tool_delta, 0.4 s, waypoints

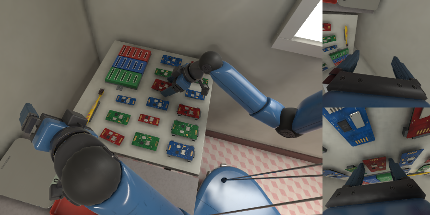R 67 634 513, -54 82 20, -34 0 -94, 69. L -210 387 211, -60 48 64, -68 -73 -9, 94. Base. Camera 653, 5 84 54, 100 -6 0

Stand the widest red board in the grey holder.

R500500499501500501480 L500500500 B500500500
